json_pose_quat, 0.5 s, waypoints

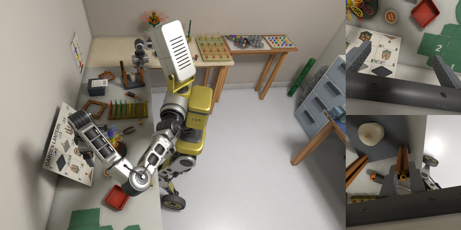R 396 -425 951, 0 -1 -100, -86 -51 0, 20. L 335 396 1140, 0 0 -100, -33 94 0, 110. Base. Camera -47 785 1925, 9 -65 -76, -98 -20 5
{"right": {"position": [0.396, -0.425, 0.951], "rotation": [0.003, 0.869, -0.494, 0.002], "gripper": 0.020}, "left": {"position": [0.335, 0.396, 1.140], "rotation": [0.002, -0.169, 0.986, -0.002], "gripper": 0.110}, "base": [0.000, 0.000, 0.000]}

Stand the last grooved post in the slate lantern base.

{"right": {"position": [0.395, -0.424, 0.950], "rotation": [-0.001, 0.869, -0.494, -0.001], "gripper": 0.034}, "left": {"position": [0.335, 0.396, 1.139]}}
